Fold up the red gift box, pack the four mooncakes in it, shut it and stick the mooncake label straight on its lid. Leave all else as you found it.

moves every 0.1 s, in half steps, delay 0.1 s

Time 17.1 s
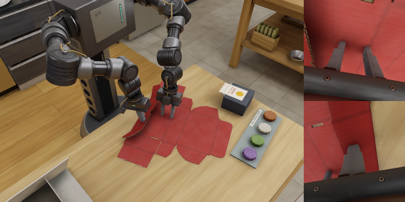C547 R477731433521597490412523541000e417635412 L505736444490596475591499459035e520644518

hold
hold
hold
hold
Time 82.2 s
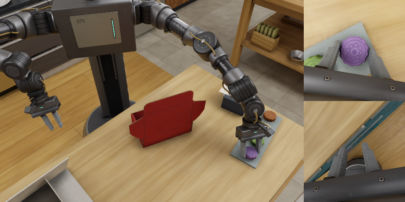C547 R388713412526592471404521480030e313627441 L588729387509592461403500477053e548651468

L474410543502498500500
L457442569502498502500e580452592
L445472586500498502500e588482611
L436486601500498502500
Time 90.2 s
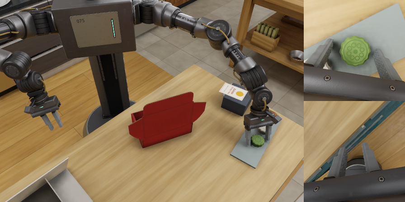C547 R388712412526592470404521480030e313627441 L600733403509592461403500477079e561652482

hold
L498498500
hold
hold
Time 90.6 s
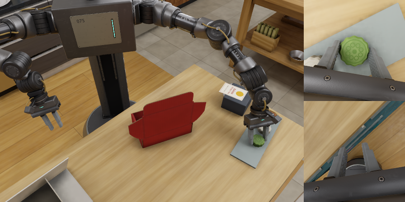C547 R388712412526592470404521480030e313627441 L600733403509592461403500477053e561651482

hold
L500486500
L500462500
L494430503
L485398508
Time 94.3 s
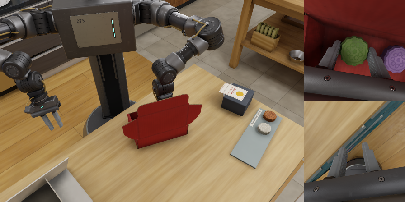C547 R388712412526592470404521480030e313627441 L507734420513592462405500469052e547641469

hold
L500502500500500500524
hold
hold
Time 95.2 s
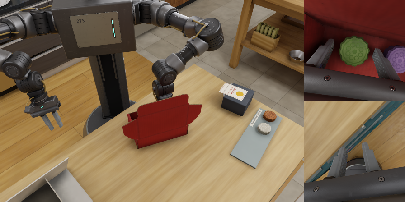C547 R388712412526592470404521480030e313627441 L507735420513592462405500469076e547642468

L497428508
L499396512
L518392518
L549412525500502500500
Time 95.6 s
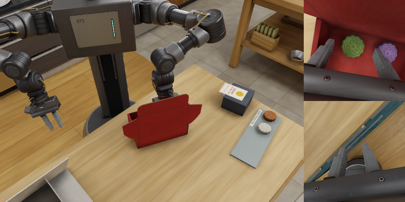C547 R388713412526592471404521480030e313627441 L507720422512592462405500469076e548634471

L586446531e567474581
L614478532e581498598
L630494534502502500500
L633500536
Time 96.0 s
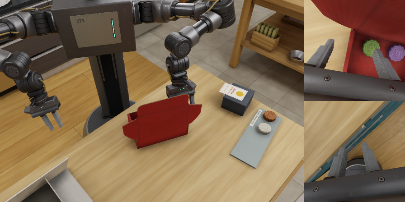C547 R388713412526592471404521480030e313627441 L527710428512592462404500471076e564629491

L634500534500504500500
L632502532
L634504526500502500500e542532596
L636506516500502498500e528524575
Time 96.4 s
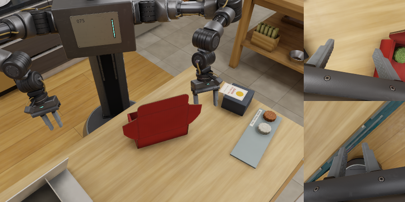C547 R388712412526592470404521480030e313627441 L553711434510592462404499472076e576636512

L635510500e517520550
L633514484500504500500e509516525
L632518472
L630522458
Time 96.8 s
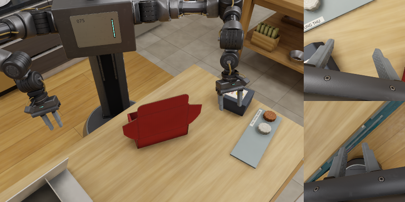C547 R388712412526592470404521480030e313627441 L576713433509592462403499474076e578639519

L623524449500502498500
L623526445
L605522448498502498500
L586518459498502498500
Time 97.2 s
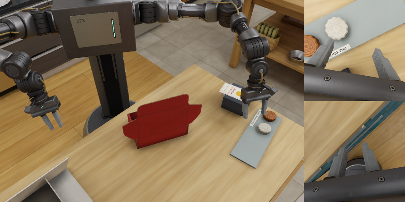C547 R388712412526592470404521480030e313627441 L603718423509592462403499476076e574641505

L553510472
L523504486
hold
L498500498500500498500
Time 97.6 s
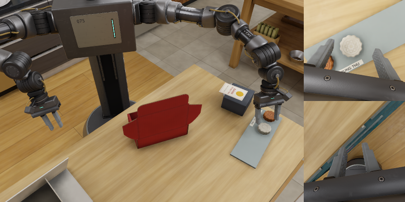C547 R388713412526592470404521480030e313627441 L611720419509592461403499477076e571643498

hold
L502504498500500500503
L506528497
L510554497
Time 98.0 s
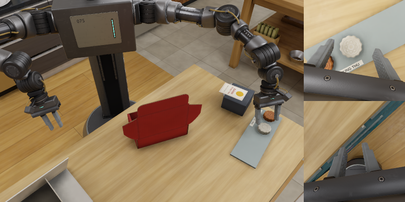C547 R388712412526592470404521480030e313627441 L611721419509592461403500477079e570644497

L508568499
L504564500
L500542500
hold
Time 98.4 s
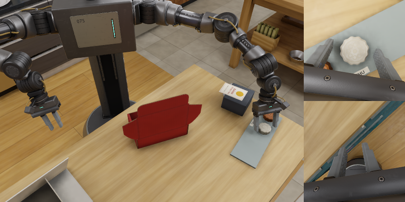C547 R388713412526592471404521480030e313627441 L612733419509592461403500477079e569651495

hold
hold
hold
L500500500500500500470
hold
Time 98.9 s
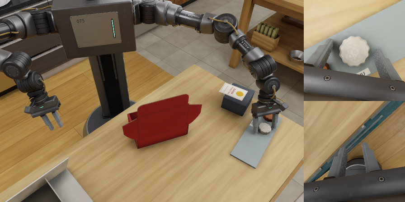C547 R388712412526592470404521480030e313627441 L612733418509592461403500477079e570652495

hold
hold
hold
hold
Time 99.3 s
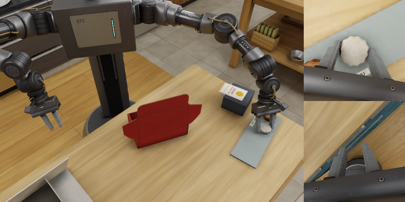C547 R388712412526592470404521480030e313627441 L612733418509592461403500477052e570652495

L500486500
L500460500
L494428505
L481400512
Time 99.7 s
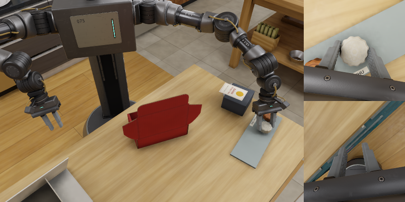C547 R388713412526592471404521480030e313627441 L612729418509592461403500477052e570650495

L455408529
L421436549500498500500
L394470562
L378486561500498500500
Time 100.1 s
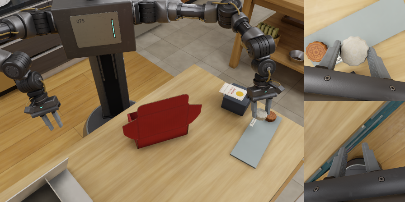C547 R388713412526592471404521480030e313627441 L601714425510592461403500476052e575640507

L366494549
L361496531500498502500
L357498515502498502500
L355500501502498502500e488484459
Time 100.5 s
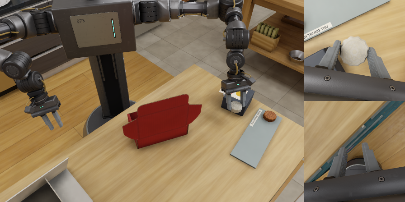C547 R388712412526592471404521480030e313627441 L576712433511591461403500475052e579641520

L354502493502498502500e477470434
L354502490500498502500e470464423
L354500490500498502500
L354500490500498502500
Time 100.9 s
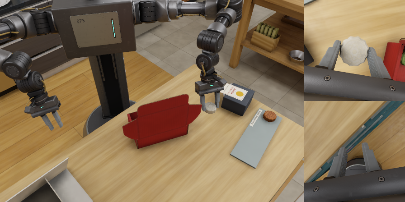C547 R388713412526592471404521480030e313627441 L544712432511592461404500473052e573635505

L356500489
L358500489500498500500e421464386
L358500489500498500500e401450384
L356500489e379438386
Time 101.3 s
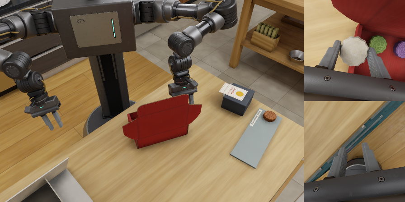C547 R388712412526592471404521480030e313627441 L520712430512591461404500472052e563631489

L356498489502498502500e368444395
L360498489e367462408
L376500491500498500500e379478424
L401500495500498500500e400482446
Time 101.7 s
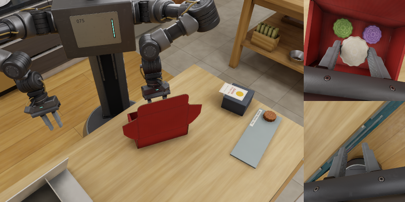C547 R388713412526592471404521480030e313627441 L489712428512592462405500470052e533619465

L435500497e428482469
L470498499
L492500501
hold
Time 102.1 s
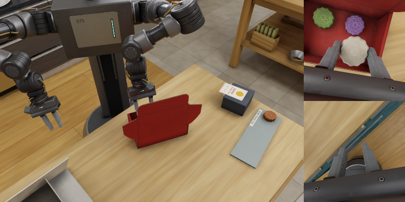C547 R388713412526592471404521480030e313627441 L481712428513592462405501469052e523617461

hold
L500520500
L500544500
L500570502
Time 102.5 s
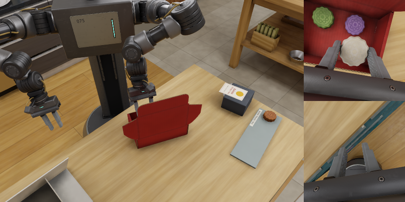C547 R388712412526592470404521480030e313627441 L481715428512592462405500469052e523618460

L500582500
L500580502
L500566502e494550485
L500542502
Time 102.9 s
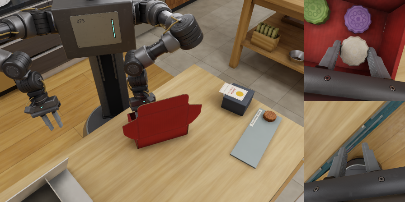C547 R388713412526592471404521480030e313627441 L481731428512592462405500469052e522632455

L500526502
L500512500
hold
L500502500
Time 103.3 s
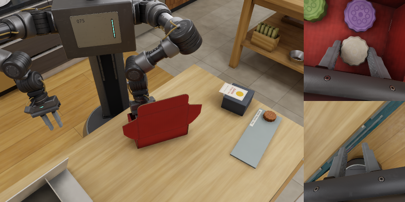C547 R388712412526592470404521480030e313627441 L481734428512592462405500470052e521635454

hold
hold
L500500500
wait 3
L500500500500500500524
hold
hold
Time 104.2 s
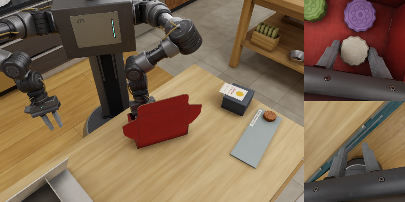C547 R388712412526592471404521480030e313627441 L481734428512592462405500470063e521635454

hold
L500490502
L498466504
L499434508
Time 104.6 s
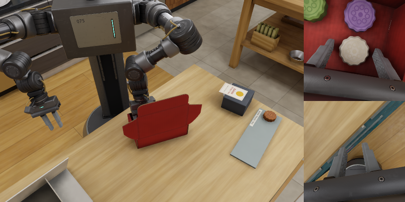C547 R388713412526592471404521480030e313627441 L481733428512592462405500469076e521635454

L499400512
L516390514
L552410513e558428556
L590444510500502500500e594460568
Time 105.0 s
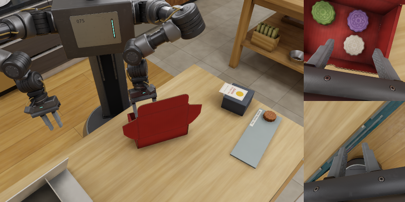C547 R388713412526592471404521480030e313627441 L484713430512592462405500470076e527618462

L624476509
L638494507
L644500507500502500500
L644500507e617534612
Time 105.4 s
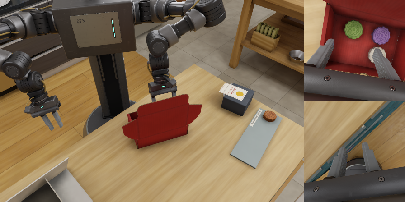C547 R388713412526592471404521480030e313627441 L506710432512592462404500471076e545618474

L642498507500502500500e599532614
L642500507
L644498507500502500500
L642502507
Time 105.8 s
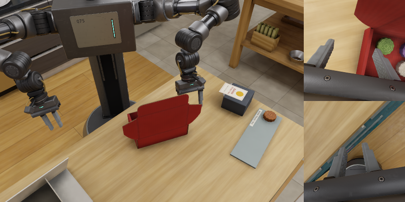C547 R388712412526592470404521480030e313627441 L534710433511592462404499472076e566625496

L643500505500502498500
L641500505500502498500
L642498507500502498500
L642500507500502498500
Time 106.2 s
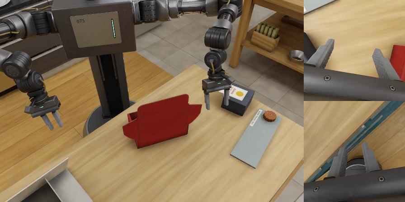C547 R388712412526592470404521480030e313627441 L562710434510592462404500474076e576634514

L642502507
L642508507500502498500
L639514505
L641524505500502498500
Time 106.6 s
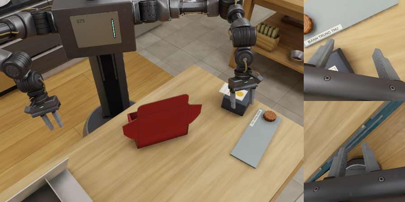C547 R388712412526592470404521480030e313627441 L590711435510592462403500475076e579639522

L637532503
L625536505498502498500
L601530503
L570522500500502498500
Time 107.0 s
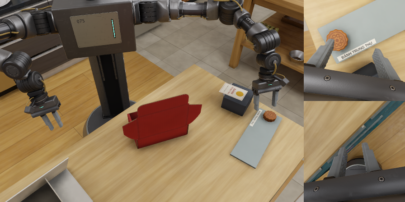C547 R388712412526592470404521480030e313627441 L618718437509592461403499476076e577643515

L534510498
hold
hold
hold
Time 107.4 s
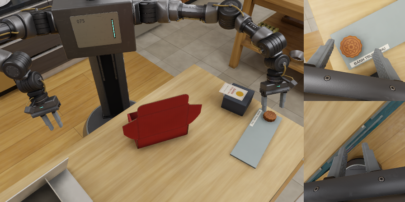C547 R388713412526592471404521480030e313627441 L622720437509592461403500477076e576643511

L504528498500500500503
L508556497
L508572497
L504564498
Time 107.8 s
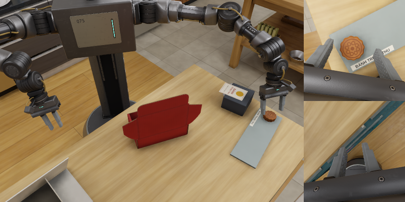C547 R388712412526592470404521480030e313627441 L623726436509592462403500477079e576646509

L500540500
L500516502
hold
hold
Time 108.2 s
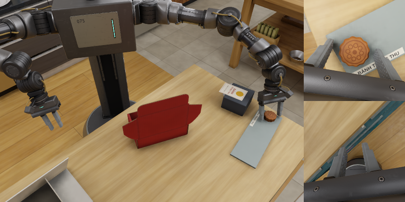C547 R388712412526592470404521480030e313627441 L624733436509592462403500477079e575651507

hold
L500500500500500500471
hold
hold
hold
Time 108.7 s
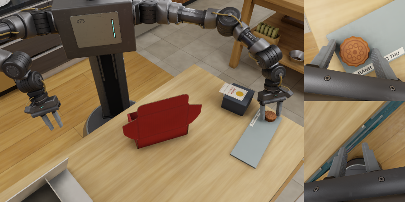C547 R388712412526592470404521480030e313627441 L624733436509592461403500477055e576651507

hold
hold
L500484500
L500458500500500500496
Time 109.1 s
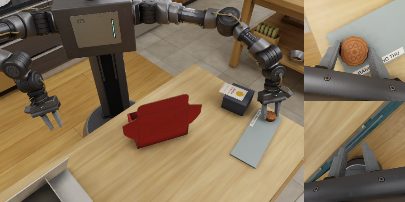C547 R388713412526592471404521480030e313627441 L624733436509592462403500477053e576651508

L492426499
L475402497
L444408488500498500500
L407438480
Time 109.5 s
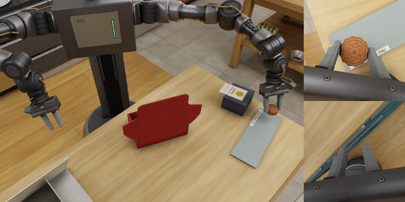C547 R388712412526592471404521480030e313627441 L619717435510592461403500476052e577642512

L376470471500498500500
L362488471500498502500
L358494473500498502500
L355496477500498502500e495486488
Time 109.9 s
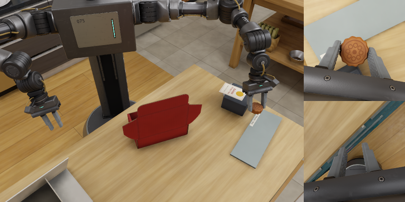C547 R388712412526592471404521480030e313627441 L598713430510592461403500475052e578641516

L356498485
L354498493500498502500
L353500502
L356500507500498500500
